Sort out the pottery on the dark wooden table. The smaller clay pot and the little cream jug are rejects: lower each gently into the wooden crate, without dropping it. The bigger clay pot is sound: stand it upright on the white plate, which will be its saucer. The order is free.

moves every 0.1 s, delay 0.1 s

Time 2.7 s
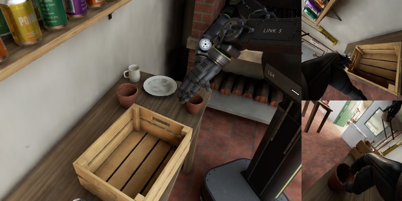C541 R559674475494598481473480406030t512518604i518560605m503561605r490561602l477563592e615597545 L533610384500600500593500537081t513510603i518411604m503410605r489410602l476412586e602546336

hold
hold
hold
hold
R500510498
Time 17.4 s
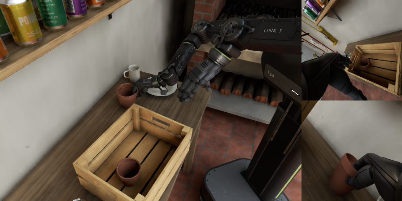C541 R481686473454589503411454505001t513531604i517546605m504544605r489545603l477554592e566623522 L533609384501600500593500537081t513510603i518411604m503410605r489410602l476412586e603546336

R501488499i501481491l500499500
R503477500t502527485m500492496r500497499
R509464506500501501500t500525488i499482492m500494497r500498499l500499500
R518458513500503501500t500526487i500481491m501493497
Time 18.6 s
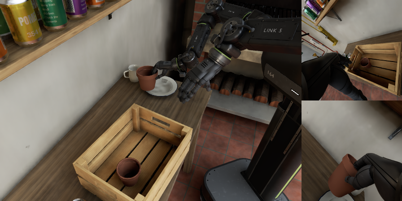C541 R510671495455589509413454518000t515532603i518547605m503543605r489544602l477551592e586598539 L533609384501600500593500537081t513510603i518411604m503410605r489410602l476412586e603546336

R539520530
R527529520t499528485m502493496l501499500
R515529511
R508524504
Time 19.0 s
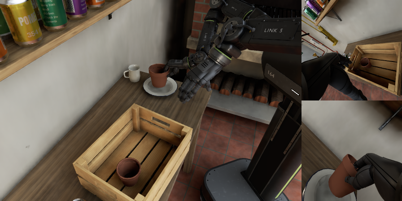C541 R523678505455589511414454522000t515532603i518547605m503543604r490543602l477550592e588596540 L533609384500600500593500537081t513510603i518411604m503410605r489410602l476412586e603546336

R503516501
R503512500t498527485l500499500
R502506499
hold
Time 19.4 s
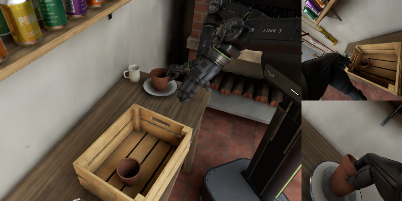C541 R524684506456589511414454522000t515532603i518547605m504543604r490543602l477549592e587600539 L533609384501600500593500537081t513510603i518411604m503410605r489410602l476412586e603546336

hold
hold
R501500500t498515494i499490496m500497498r500498499
Rt500499500i500499500m500499500r500499500
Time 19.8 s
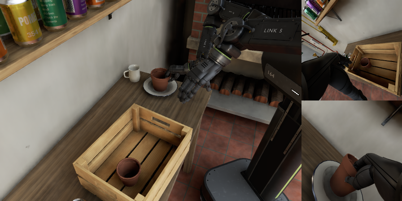C541 R524685505456589511414454522000t515532603i518547605m504543604r489544602l477549592e586600539 L533609384500600500593500537081t513510603i518411604m503410605r489410602l476412586e603546336

Ri500501500m500501500r500501500l500501500
Rt500499500i500502500m500502500r500502500l500502500
Rt499499500i500502500m500502500r500503500l500503500
Rt499498500i500502500m500503500r500503500l500504500
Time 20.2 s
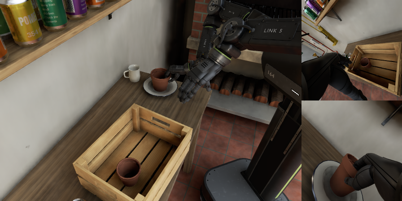C541 R524685506456589511414454522005t515530604i518549606m503545605r489546602l478550592e586600539 L533609384500600500593500537081t513510603i518411604m503410605r489410602l476412586e603546336

Rt499491500i500508499m500511500r500510500l500507500
Rt498487500i500511499m500514500r500513500l499511500
Rt499490501l500509500
Rt499495501m500507501r500507500l500506500
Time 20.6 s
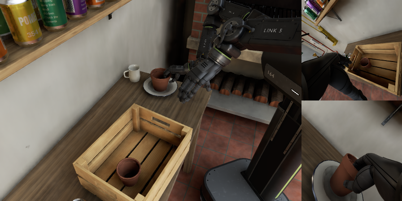C541 R524685506456589511414454522023t513521604i518557605m503556605r489556602l477559592e586600539 L533609384500600500593500537081t513510603i518411604m503410605r489410602l476412586e603546336

Rl500502500
hold
R502494499
R504484499
R503471500500501500500
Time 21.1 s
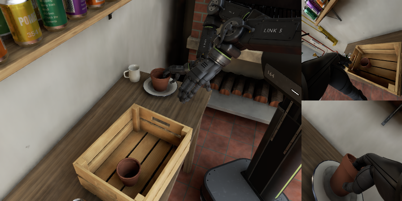C541 R524685506456589511414454522030t513518605i518561605m503561606r489561602l477562592e586600539 L533609384500600500593500537081t513510603i518411604m503410605r489410602l476412586e603546336

R501457502499501499500
R489456508498504496500t500495500i500505501m500505500r500505500l500505500e518468505
R471465516497507491500t500489500i500510501m500511500r500511500l500511500e515480504
R455478523495510488500t500484500i500515501m500515500r500516500l500515499e504494501
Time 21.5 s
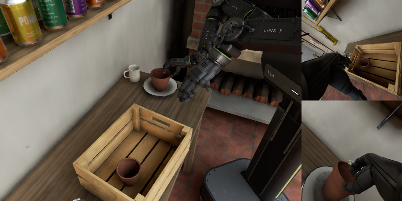C541 R523673507457590511414456524031t513517605i518562605m503561606r489562602l477563592e591590541 L533609384500600500593500537081t513510603i518411604m503410605r489410602l476412586e603546336

R445488527494511486500t500482500i500517500m500517500r500518500l500515497e494507499
R442494529493511486500t500482499i500515500m500518500r500518500l500513495
R441496529493511486500
R441497529493512486500i500506499m500507499l499505497
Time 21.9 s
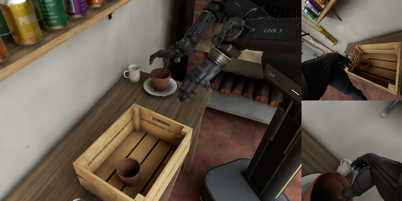C541 R504668517476597509412475539076t513495605i518583606m503584606r489585603l477583588e588593540 L533610384500600500593500537081t513510603i518411604m503410605r489410602l476412586e603546336

R441497529494512486500i500503499
R444500528494511486500
R449505526495510488500
R460511520496507491500
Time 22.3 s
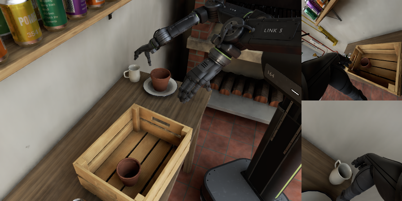C541 R486667527492600503415491551081t513491604i518587605m503588605r489588603l477584588e579602536 L533609384500600500593500537081t513510603i518411604m503410605r489410602l476412586e603546336

R475516512
R488515506
hold
hold
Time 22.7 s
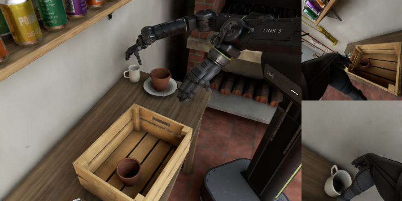C541 R475672532500600499417501556081t513491604i518587605m503588605r489588603l477584588e569611528 L533610384501600500593500537081t513510603i518411604m503410605r489410602l476412586e603546336

hold
hold
hold
hold
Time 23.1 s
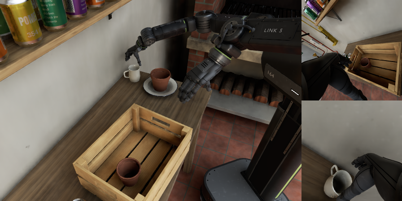C541 R475673533500600500418500557081t513491604i518587605m503588605r489588603l477584588e568612527 L533609384500600500593500537081t513510603i518411604m503410605r489410602l476412586e603546336

R502509500
R502519501
R502528501
R501531501
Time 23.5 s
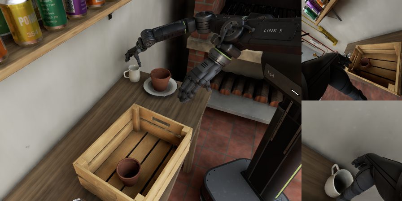C541 R475677533500600500418500557081t513491604i518587605m503588605r489588603l477584588e568614526 L533609384500600500593500537081t513510603i518411604m503410605r489410602l476412586e603546336

R502528500
R502520499
R502511499
hold
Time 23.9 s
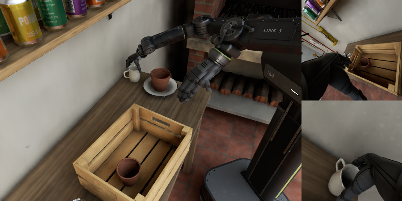C541 R475686533500600500418500557081t513491604i518587605m503588605r489588603l477584588e566618524 L533609384501600500593500537081t513510603i518411604m503410605r489410602l476412586e603546336

hold
hold
Rt500505501i500495501m500497500r500498500l500497502
Rt500510501i500490501m500491500r500493500l500492504
Rt500514500i500487500m500488500r500489500l500489504
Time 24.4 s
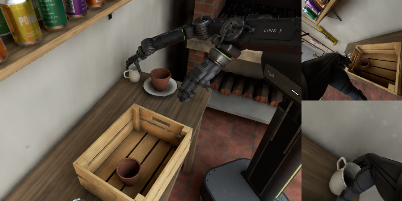C541 R475687533500600500418500557079t513494604i518585605m503586605r489587603l477582589e566618524 L533609384500600500593500537081t513510603i518411604m503410605r489410602l476412586e603546336

Rt500511500i500489500m500488500r500489500l500490502
Rt500503500i500503500m500488500r500489500l500493501
Rt500502500i500499500m500500501r500493500l500500499
Rt500509500i500495500m500501500l500502500
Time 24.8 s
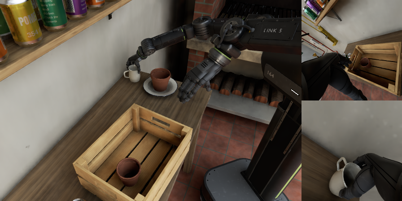C541 R475687533500600500418500557062t513502604i518578606m503574605r489574603l477571592e566618524 L533609384501600500593500537081t513510603i518411604m503410605r489410602l476412586e603546336

Rt500518500i499489500m500499500
Rt500517499m500497499
Rt500517499i499490500m500493499r500498500l500498500
R501497499
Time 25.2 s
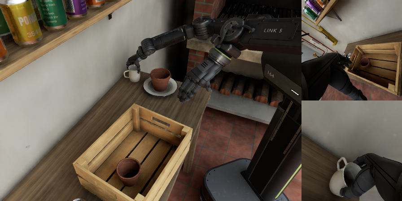C541 R475687533500600500418500557057t513506605i518575605m503576605r489571603l477573592e566618524 L533609384500600500593500537081t513510603i518411604m503410605r489410602l476412586e603546336

R502489499l500498500
R502477497i500490500
R503462490
R504451481
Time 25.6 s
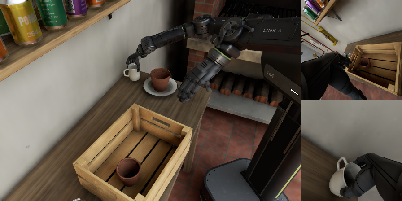C541 R475681532500600500418500557057t513506604i518575605m503576605r489571603l477571592e568615526 L533609385501600500593500537081t513510603i518411604m503410605r489410602l476412586e603546336

R505450467500498500500
R506455455500494500500
R507463446500488500500e499489502
R507467441500483500500e497490500
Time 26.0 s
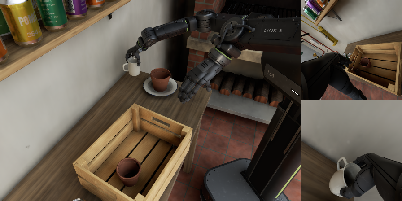C541 R476667521499600500415499553057t513506604i518574605m503576605r489571603l477571592e569611528 L533609384501600500593500537081t513510603i518411604m503410605r489410602l476412586e603546336

R507469439500479500500
R508470439499477499500
R508471439499477499500
R508471439500477500500
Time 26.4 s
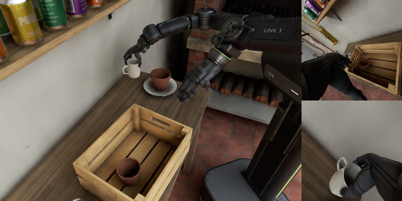C541 R478656498500600500404500528056t513506604i518574605m503576605r489571603l477571592e568608528 L533609384501600500593500537081t513510603i518411604m503410605r489410602l476412586e603546336

R507471438500477500500
R507470438500476500500
R508473438499476500500
R508475437499477500500
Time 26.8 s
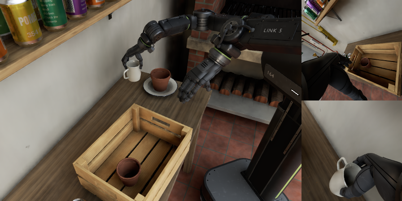C541 R479647479500600501400500504056t513506604i518574605m503576605r489571603l477571592e564609525 L533609384501600500593500537081t513510603i518411604m503410605r489410602l476412586e603546336

R508481436499477500500
R508486435500477500500
R508491434500477500500e478505470
R509495434500477500500e478506467
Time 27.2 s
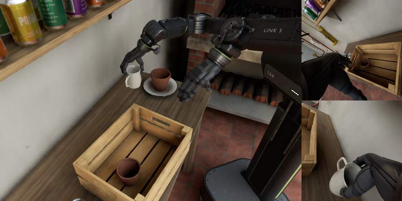C541 R481641457500600500403500476056t513506604i518574605m503576605r489571603l477571592e557610517 L533609384500600500593500537081t513510603i518411604m503410605r489410602l476412586e603546336

R509497434500477500500e479506465
R508498434499477500500e479505462
R508499434499477500500
R508499433499477500500
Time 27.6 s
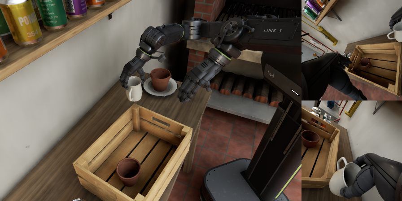C541 R483641434500600500413501450056t513506604i518574605m503576605r489571603l477571592e549612505 L533609384500600500593500537081t513510603i518411604m503410605r489410602l476412586e603546336

R509499433500477501500
R509501434500478501500
R509511439500482501500
R507524446499486500500
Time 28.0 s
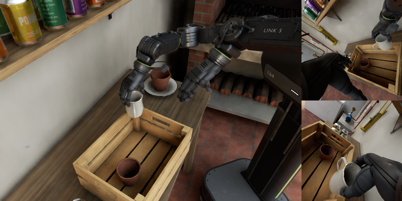C541 R485642408500600501432501426056t513506604i518574605m503576605r489571603l477571592e542614485 L533609384500600500593500537081t513510603i518411604m503410605r489410602l476412586e603546336

R505541462
R504554478
R503563492500499501500e507525491
R502565499
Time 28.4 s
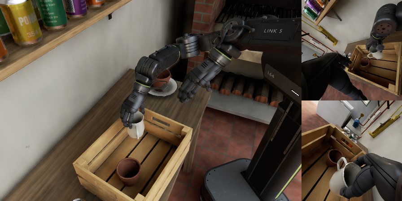C541 R486656397501600500438500422056t513506604i518574605m503576605r489571603l477571592e542619478 L533609384500600500593500537081t513510603i518411604m503410605r489410602l476412586e603546336

R501561501
R501554502
R501541501
R502528501
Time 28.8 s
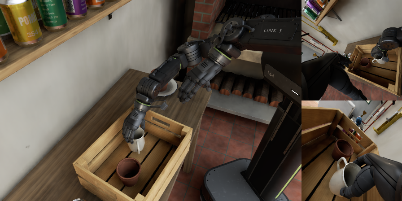C541 R486677397500600500438500421056t513506604i518574605m503576605r489571603l477571592e545628475 L533609384500600500593500537081t513510603i518411604m503410605r489410602l476412586e603546336

R502518501
R502512501
R501507501
R501502500
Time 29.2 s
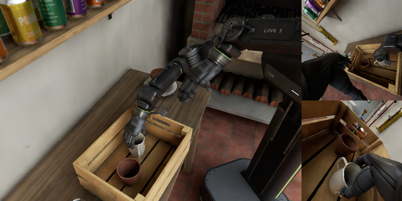C541 R486684397500600500438500422056t513506604i518574605m503576605r489571603l477571592e546631474 L533609384500600500593500537081t513510603i518411604m503410605r489410602l476412586e603546336

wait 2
Rt500512499i499493500m501495499
R501500500t500504500i500498500m500498500r500499500
Rt500499500i500501500m500501500r500501500l500501500
Rt500499500i500502500m500502500r500502500l500502500
Rt500499500i500502500m500502500r500503500
Rt500498500i500503500m500503500r500503500l500502500
